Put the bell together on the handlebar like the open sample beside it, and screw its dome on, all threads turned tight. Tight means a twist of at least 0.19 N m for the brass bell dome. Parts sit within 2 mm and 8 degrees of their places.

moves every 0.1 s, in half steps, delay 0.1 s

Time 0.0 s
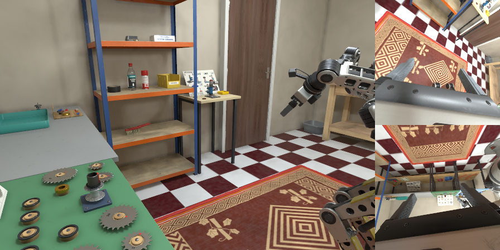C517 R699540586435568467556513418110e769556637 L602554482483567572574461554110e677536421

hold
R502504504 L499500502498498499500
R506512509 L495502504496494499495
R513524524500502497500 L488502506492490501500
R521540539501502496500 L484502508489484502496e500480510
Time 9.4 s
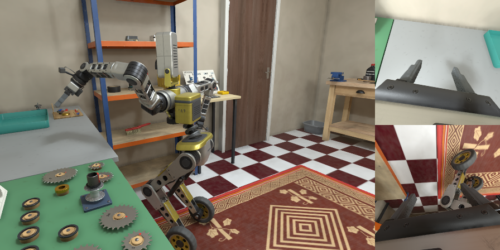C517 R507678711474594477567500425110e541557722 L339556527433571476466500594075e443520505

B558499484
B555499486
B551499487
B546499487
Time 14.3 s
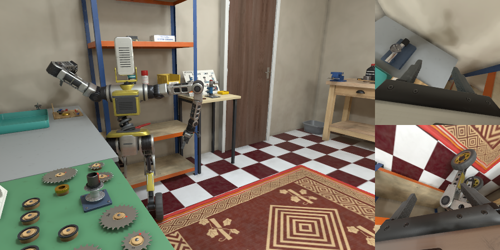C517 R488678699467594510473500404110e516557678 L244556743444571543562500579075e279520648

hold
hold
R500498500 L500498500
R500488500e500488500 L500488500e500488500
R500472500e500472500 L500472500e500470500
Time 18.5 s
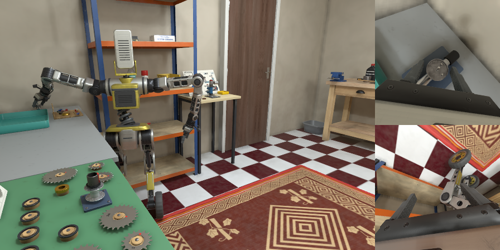C517 R488667699467594509473500404110e516545679 L192595719436574520530500595066e266529652

hold
L500500500
L500500500500500500460
L500500500501500498460
L500500500501500498460
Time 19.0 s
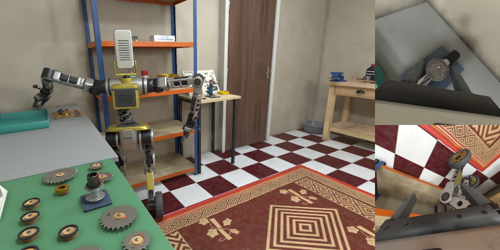C517 R488667699467594509473500404110e516545679 L192595719436574520530500595051e265529652

L498500499500500500490
L501500498500500500490
L507500497500500500490
L515500493
L527498490
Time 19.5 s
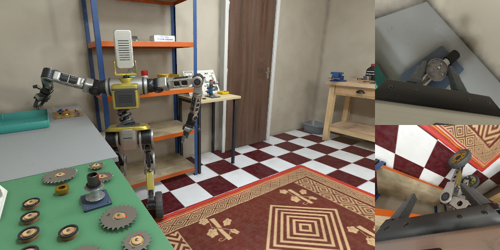C517 R488667699467594509473500404110e516545679 L192595719436574520530500595052e265529652

L536498486
L535498488
L529498491
L522498493
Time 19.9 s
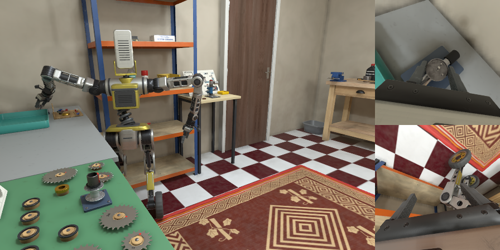C517 R488667699467594509473500404110e516545679 L197595717436574520530500595052e268526650

hold
L504500501
L502500501
hold
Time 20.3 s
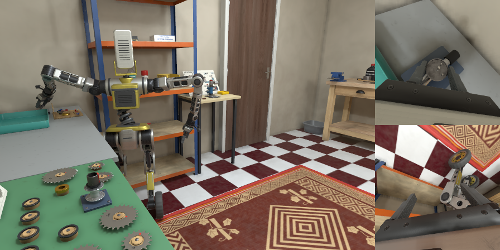C517 R488667699467594509473500404110e516545679 L198595717436574520530500595052e268525649

hold
L502500501500500500514
hold
hold
hold
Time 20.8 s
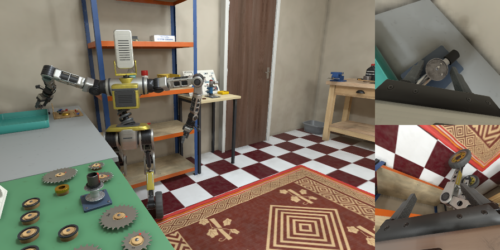C517 R488667699467594509473500404110e516545679 L199595717436574520530500595066e268525649

L500494500
L502482501498502499500
L514468500495506494495
L537458499489512488500
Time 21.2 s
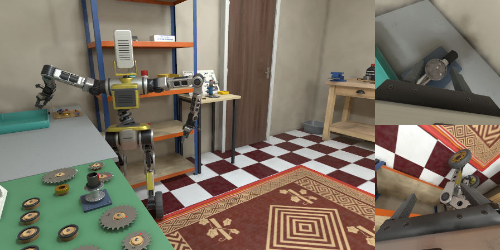C517 R488667699467594509473500404110e516545679 L199593717437575520531501595066e269525649

L568462501483518483496
L595476503481524479500
L617496504480526476495
L627512504483526476500
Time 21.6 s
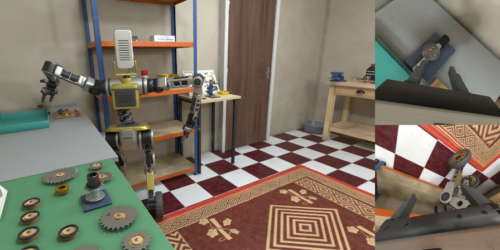C517 R488667699467594509473500404110e516545679 L216586717451585519546507589051e273519646

L631520504484528474496
L631522504486528475500
L630526503487528476496
L624528504487528476500
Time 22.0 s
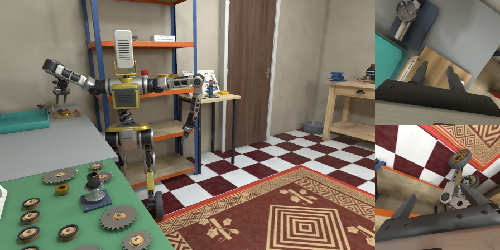C517 R488667699467594509473500404110e516545679 L244590718470594516564507576043e276516643

L605530503491524479497
L581534503494520481500
L554532504496514485500
L528526502499508492500
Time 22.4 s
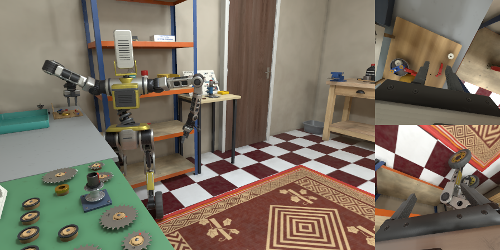C517 R488667699467594509473500404110e516545679 L265596719487598514577501564040e275517643

L510518502500504497500
hold
L500504500
hold
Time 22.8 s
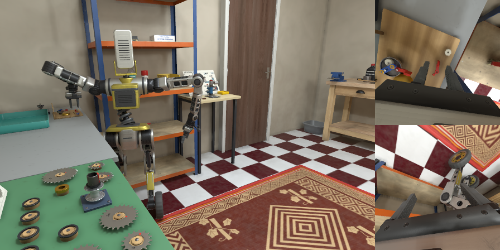C517 R488667699467594509473500404110e516545679 L267599719489598514579500562040e274518645

hold
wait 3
L501512506500492500483
L500524510500484500500
L500528507
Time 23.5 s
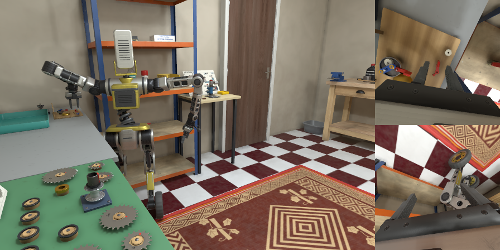C517 R488667699467594510473500404110e516545679 L267601720489598514577500564029e273519646

L498522503
L499514502
L500506500500500500476
hold
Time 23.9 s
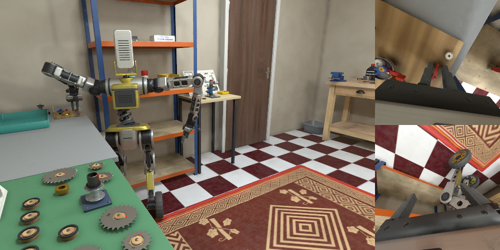C517 R488667699467594509473500404110e516545679 L267605721488598513574500567023e271520648

hold
hold
hold
L497488500498504499500
L493476500498510499500
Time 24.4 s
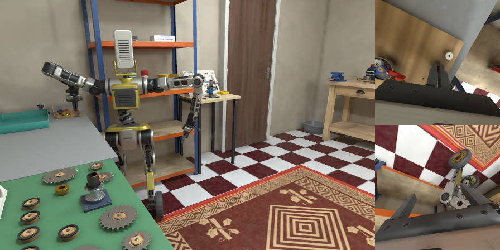C517 R488667699467594509473500404110e516545679 L267605721489599513574500567005e271520648

L480462501497524500500
L462454502496542499500
L437456502494562498500
L417462503494576498500
